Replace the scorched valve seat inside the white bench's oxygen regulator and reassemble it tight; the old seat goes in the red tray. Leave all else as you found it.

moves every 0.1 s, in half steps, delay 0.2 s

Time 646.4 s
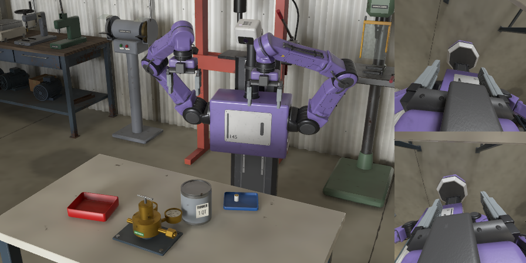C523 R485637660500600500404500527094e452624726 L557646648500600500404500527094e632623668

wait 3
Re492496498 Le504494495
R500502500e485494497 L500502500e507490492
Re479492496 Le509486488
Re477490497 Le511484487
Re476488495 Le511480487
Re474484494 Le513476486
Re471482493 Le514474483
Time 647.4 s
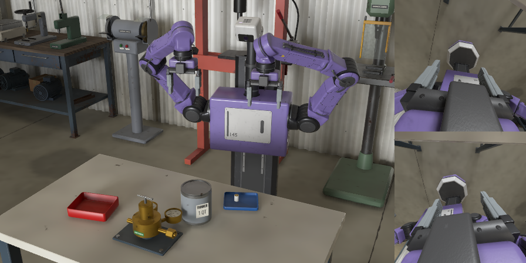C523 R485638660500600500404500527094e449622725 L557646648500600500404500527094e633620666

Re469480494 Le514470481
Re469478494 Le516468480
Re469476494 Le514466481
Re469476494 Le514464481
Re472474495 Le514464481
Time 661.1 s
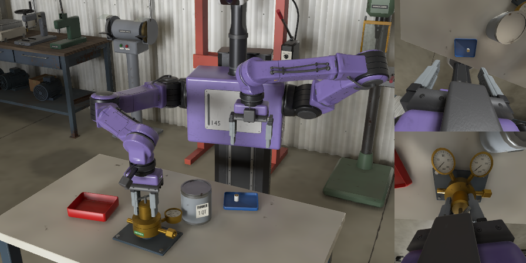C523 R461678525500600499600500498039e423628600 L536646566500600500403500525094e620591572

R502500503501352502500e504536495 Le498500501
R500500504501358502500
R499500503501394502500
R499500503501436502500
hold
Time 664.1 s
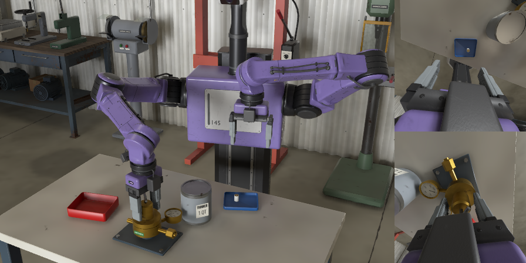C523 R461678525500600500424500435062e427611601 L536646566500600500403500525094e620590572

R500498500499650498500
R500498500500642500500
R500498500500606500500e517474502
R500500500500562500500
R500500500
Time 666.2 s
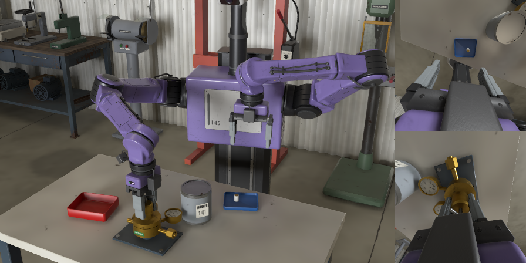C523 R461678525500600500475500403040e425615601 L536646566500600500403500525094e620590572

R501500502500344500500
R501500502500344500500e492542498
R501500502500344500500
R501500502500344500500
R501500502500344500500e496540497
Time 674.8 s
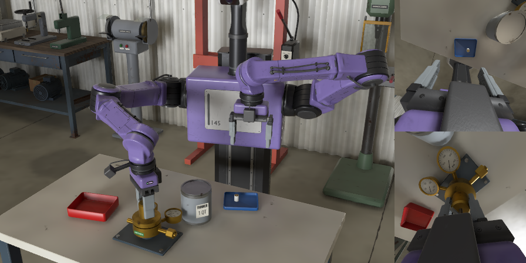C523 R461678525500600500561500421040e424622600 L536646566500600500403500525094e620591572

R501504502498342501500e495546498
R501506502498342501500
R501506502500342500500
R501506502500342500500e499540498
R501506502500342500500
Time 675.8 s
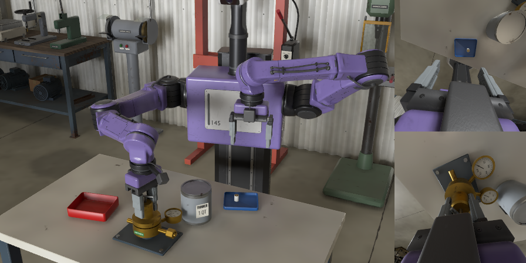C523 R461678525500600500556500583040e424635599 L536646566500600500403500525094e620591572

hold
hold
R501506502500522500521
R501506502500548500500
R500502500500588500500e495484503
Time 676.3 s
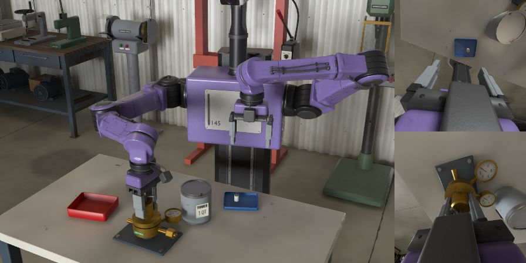C523 R461678525500600500553500585058e424635599 L536646566500600500403500525094e620591572

R500498500500616500500
R500496500500638500500
R500496500498648501500e497464504
R500496500500652500500
R500498500500654500500e501468502
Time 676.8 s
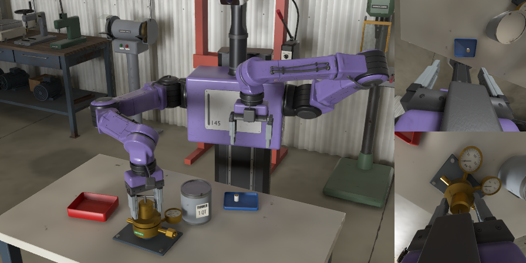C523 R461678525500600500596500529061e423630600 L536646566500600500403500525094e620591572

R498498501500654500500
R500498500500654500500e502466503
R500498500500654500500
R500498500500654500500e505466502
R500498500500654500500
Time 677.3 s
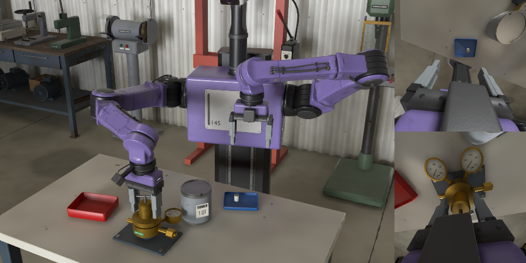C523 R461678525500600500575500434061e424623600 L536646566500600500403500525094e620591572

R500498500500654500500
R500498500500654500500e508464502
R498500501500654500500
R500500500500652500500
R500500500500652500500e513464502
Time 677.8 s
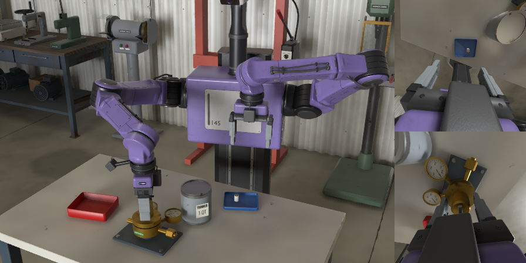C523 R461678525500600500484500401061e425616601 L536646566500600500403500525094e620591572

R500500500500652500500
R500498500500654500500
R498500501500654500500e520460503
R500498500500654500500
R498500501500654500500e522464502
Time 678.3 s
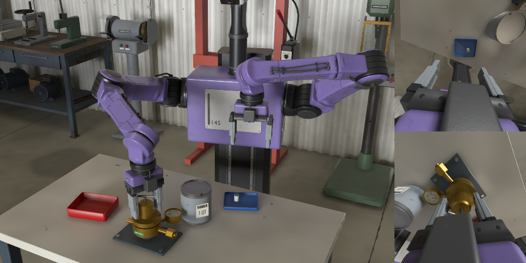C523 R461678525500600500408500461061e428608601 L536646566500600500403500525094e620590572

R500498500500654500500
R500500500500654500500e526464502
R500498500500654500500
R500498500500654500500
R500498500500654500500e535462501
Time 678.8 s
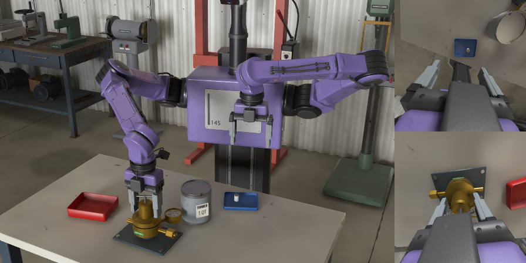C523 R461678525500600500419500558061e433601601 L536646566500600500403500525094e620591572

R500500500500654500500
R500500500500654500500
R500500500500652500500e544466501
R499498498498646501500
R498498501498608501500
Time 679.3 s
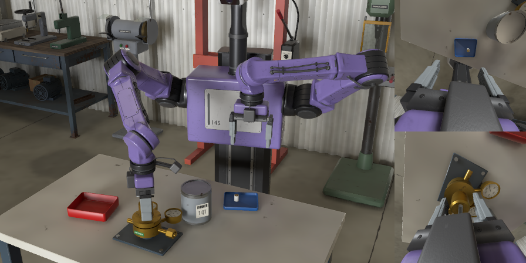C523 R461678525500600501516499599061e441594601 L536646566500600500403500525094e620590572

hold
hold
R500500500500508500460
R500500500500502500460
R500500500500500500460
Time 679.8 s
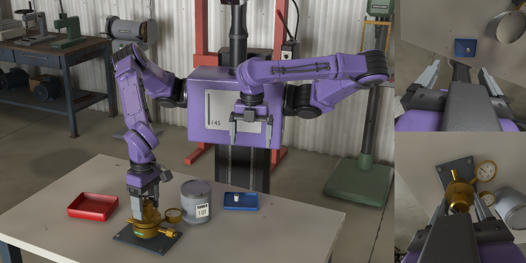C523 R461678525500600500551500586055e446590602 L536646566500600500403500525094e620591572

R501500502500500500490
R501500502500500500490
R501500502500500500490
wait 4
R501502502500456500500
R501502502500412500500e466522501
R501502502500374500500
R501502502500358500500
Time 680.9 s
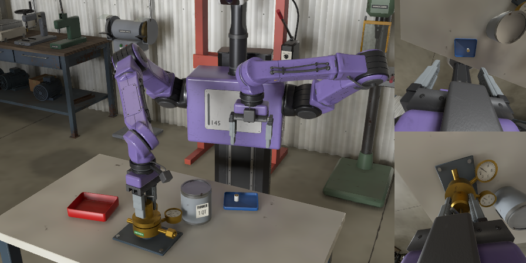C523 R461678525500600500545500589040e444591601 L536646566500600500403500525094e620591572

R501502502500352500500e452540500
R501502502500350500500
R501504502502348499500
R501504502502348499500e461544499
R501504502502350499500
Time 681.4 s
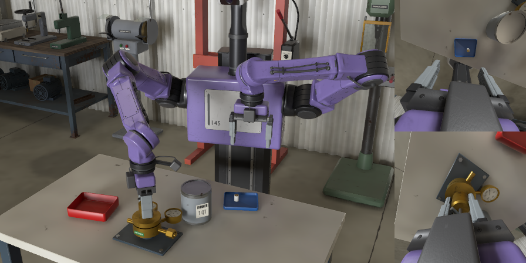C523 R461678525500600500447500585040e436598602 L536646566500600500403500525094e620591572

R501504502502350499500e465546499
R501504502502350499500
R501504502502348499500e471546498
R501504502501348502500
R501504502501348502500
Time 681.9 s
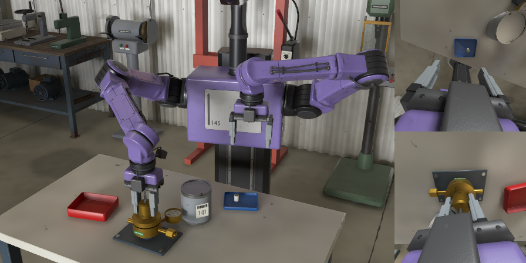C523 R461678525500600499401500513040e430605602 L536646566500600500403500525094e620591572

R501504502501350502500e480542497
R501504502501350502500
R501504502501350502500e483544498
R501504502501348502500
R501504502501348502500e487544498
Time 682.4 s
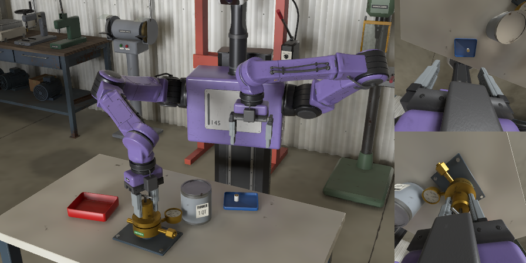C523 R461678525501600500434500425040e426613601 L536646566500600500403500525094e620590572

R501504502501348502500
R501504502500350500500
R501504502498350501500e493538495
R501504502498350501500
R501504502498350501500e492544498
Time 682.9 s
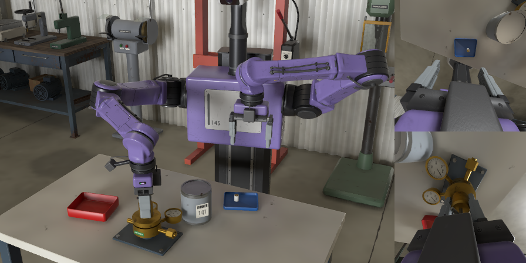C523 R461677525500600500526500403040e424620601 L536646566500600500403500525094e620591572

R500504500498348501500
R500504500498348501500
R500504500498348501500e496538500
R500504500498350501500
R500506500500350500500e499542498
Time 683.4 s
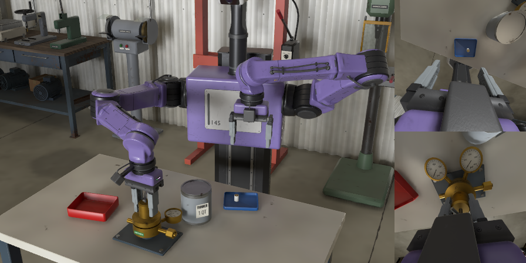C523 R461677525500600500595500468040e424627600 L536646566500600500403500525094e620591572

R501506502500350500500
R501506502500348500500
R501506502500356500500e502538499
R501506502500392500500
hold
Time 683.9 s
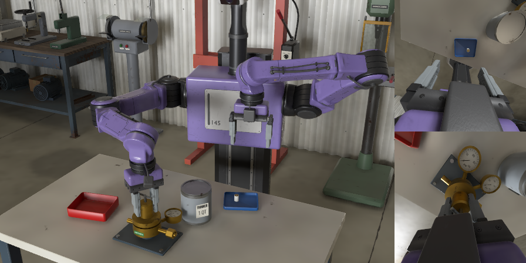C523 R461677525500600500579500561040e424633600 L536646566500600500403500525094e620591572

hold
R500506500500488500500
hold
hold
hold
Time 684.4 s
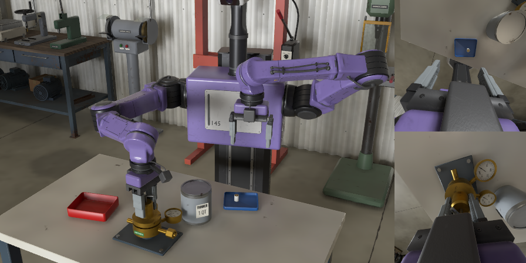C523 R461677525500600500552500585040e424635599 L536646566500600500403500525094e620591572

R501506502500522500521
R501506502500548500500
R500504500500582500500e495486503
R499498498499608498500
R500496500500626500500
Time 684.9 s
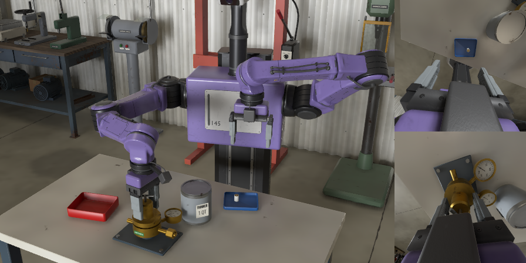C523 R461678525500600500562500578061e424634600 L536646566500600500403500525094e620591572

R500498500500634500500e497470504
R500498500500638500500
R500498500498638501500
R500498500498640501500e498468505
R500498500500640500500
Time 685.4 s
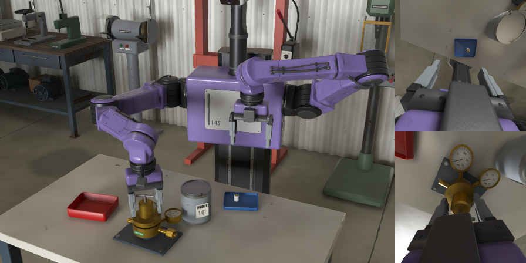C523 R461678525500600500600500507061e423628600 L536646566500600500403500525094e620590572

R500498500500640500500
R500498500500638500500e504470503
R500498500500638500500
R500500500500638500500
R500500500500640500500e506468503
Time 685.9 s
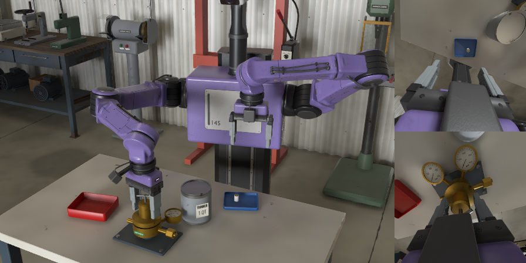C523 R461678525500600500566500425061e424622601 L536646566500600500403500525094e620591572

R500500500500640500500
R500498500500640500500
R500498500500632500500e510468501
R500498500500598500500
R500500500500558500500
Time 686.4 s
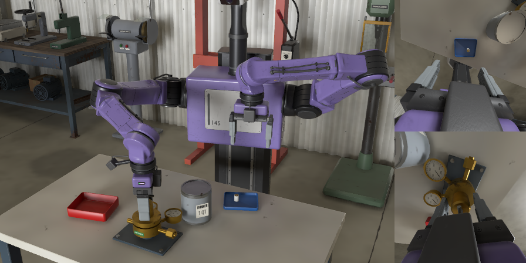C523 R461678525500600500480500402061e426615601 L536646566500600500403500525094e620591572

hold
R500500500500508500460
R498500501500502500460
R500500500500500500460
R500500500500500500490
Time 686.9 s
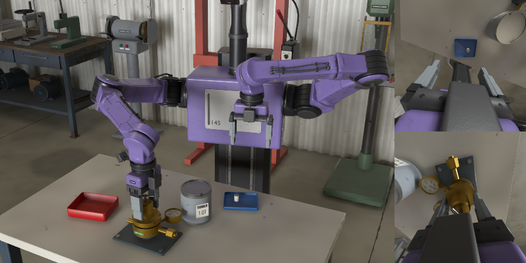C523 R461678525500600500449500414039e426614601 L536646566500600500403500525094e620590572

R500500500500500500490
R500500500500500500490
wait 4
R500500500500456500500
R501500502500412500500e491524500
R501502502500374500500
R501502502500358500500
R500502500500354500500e490538499
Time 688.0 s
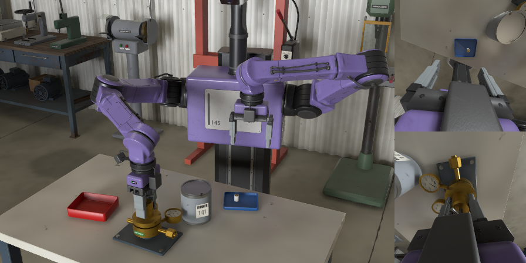C523 R461678525500600500471500404040e425616601 L536646566500600500403500525094e620591572

R500502500500352500500
R500502500500352500500e492540498
R500502500500352500500
R500502500500352500500e495538498
R500502500500352500500
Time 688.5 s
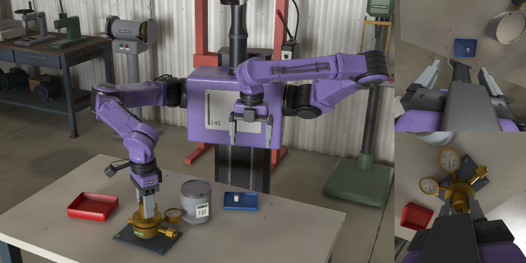C523 R461678525500600500562500421040e424623600 L536646566500600500403500525094e620591572

R500502500500350500500e496540500
R501502502500350500500
R500502500500350500500e499540498
R500502500500352500500
R500502500500352500500e503540496 Le500498500
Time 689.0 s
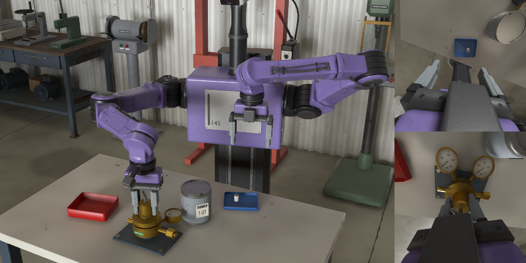C523 R461678525500600500600500507040e423629600 L536646566500600500403500525094e620591572

R500502500500358500500
R501502502500394500500
hold
hold
hold
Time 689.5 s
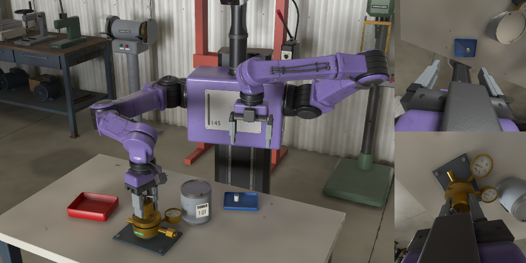C523 R461678525500600500557500582040e424635600 L536646566500600500403500525094e620591572

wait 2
R500498500
R500494500500500500500
R500490500
R501486502
hold
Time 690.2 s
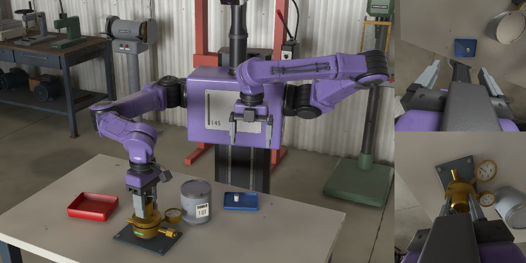C523 R461678525500600500552500586040e424635600 L536646566500600500403500525094e620591572

R501486502
hold
hold
hold
hold
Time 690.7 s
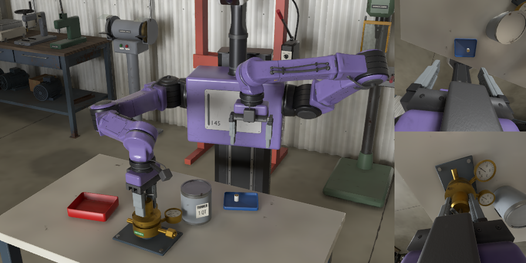C523 R461676525500600500552500586040e424634600 L536646566500600500403500525094e620591572

R503482501 L489502497495502503500
R503466501 L475506491487504505500
R501440502e506474494 L445512480478506510500
R499424503 L416516469472506511500
R495412516500510500500 L390520458468508513500
R489414534500520500500 L371524453467508514500
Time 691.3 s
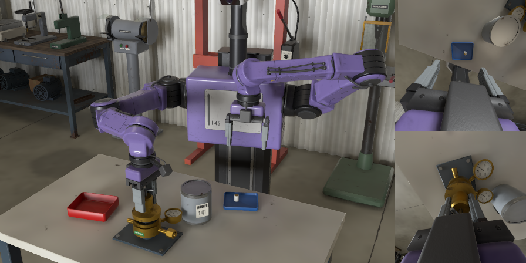C523 R461670525500600500552500586040e424631599 L530648564496600492404499527094e616590571

R477436570500534500500 L363528451465508515500
R467466601500544500500 L358528451465508515460
R459494628500550500500e414492601 L355528450464508513460
R454516640500554500500e415500614 L354526451464508513460
R456536639502556499500e423514616 L355526450464508513481
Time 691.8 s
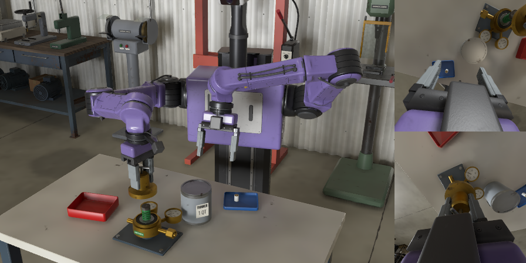C523 R456660540500600499570501571040e416624609 L502653553487594469406498533054e594588567

R460556630502556499500e432520620 L357526449464510513500
R469582604502556499500 L365532447464510513500
R478604579502554499500 L374540442463508512500
R488618548503548501500 L391554440466506512500
R496618525502540499500 L410564438471506509500
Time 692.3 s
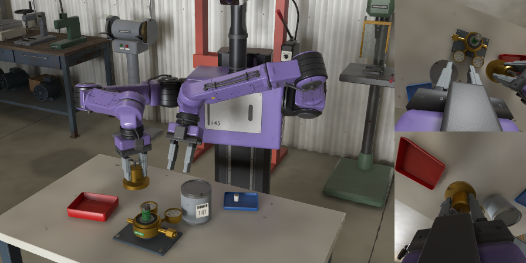C523 R449671560500600499590500544040e403628629 L478658544479585451408499538039e571591567

R499600510500528500500 L436570442
R502576503500516500500 L456566449
R501550502 L474552462495502503500
R502530503 L486534476
R501514502
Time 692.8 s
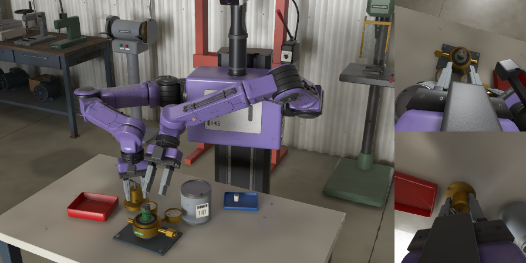C523 R449691563500600500596500527040e402634633 L465671534475577442409500540039e558601567

R501504502 L500508496
hold
L500502500
hold
hold
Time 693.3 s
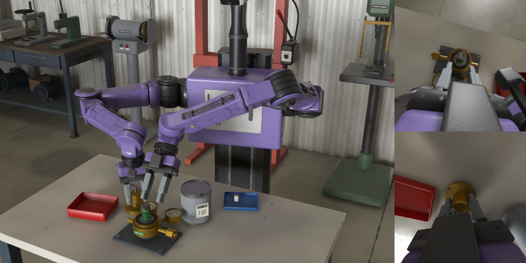C523 R449692563500600500596500527040e402634633 L464673532474577441409500541039e557602567

R500506500500500500523 L497508490
L492518482
L489532472
R500500500 L486538467
R501490502500508500500 L488536470
R501476502500520500500e501496502 L492526477
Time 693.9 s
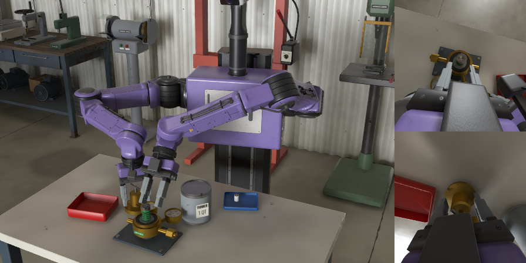C523 R449693563500600500596500527063e402634633 L462677529474577441409500541039e555606566

R500452500500532500500e499488498
R500430500500542500500 L497506495498500501461
R500420500500542500500
R500422500500538500500
R500442500500526500500
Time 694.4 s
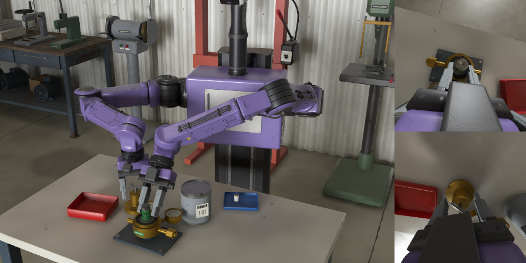C523 R449684563500600500600500508063e402632633 L461680526474576441409500541023e554608566

R500462500
R500480500
hold
hold
hold
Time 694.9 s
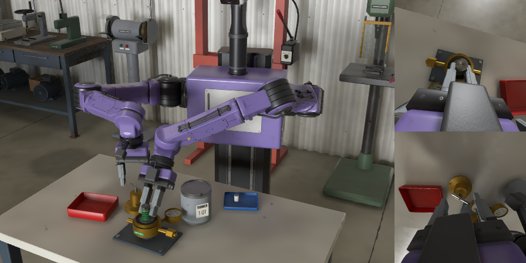C523 R449676563500600500600500496063e402628633 L461680526474576441409500541023e554608566

hold
R502500499500542500500 L502490499
R502500499500584500500 L502478499
R502500499500622500500e502486499 L502458499
R500498500500638500500 L509446500
R501500502500642500500 L536446494
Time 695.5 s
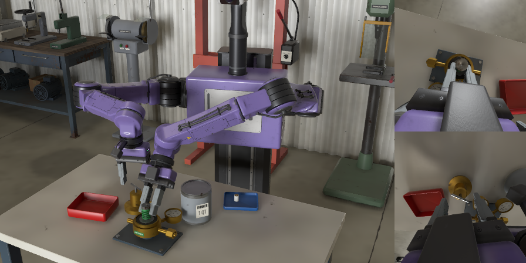C523 R449676563500600500594500465063e402626633 L461678526474576441409500541023e554607566

R501500502500644500500 L569458484
R501500502500644500500e503482501 L606474473
R502496499500638500500 L633488467
R503488496500612500500 L649498463
R505476488500580500500 L656504463
